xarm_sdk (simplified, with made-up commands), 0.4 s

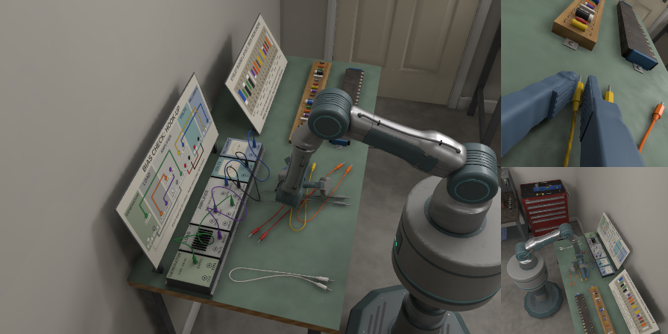R 540 -199 19, 6 -92 -39, -98 -12 14, 10. Base. Camera 252 995 1328, 26 -63 -73, -94 -33 -5
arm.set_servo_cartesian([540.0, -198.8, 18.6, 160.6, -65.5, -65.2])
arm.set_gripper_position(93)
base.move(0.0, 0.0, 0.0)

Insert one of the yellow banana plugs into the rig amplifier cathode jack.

arm.set_servo_cartesian([539.5, -198.2, 43.1, 162.6, -65.7, -69.0])
arm.set_gripper_position(1)
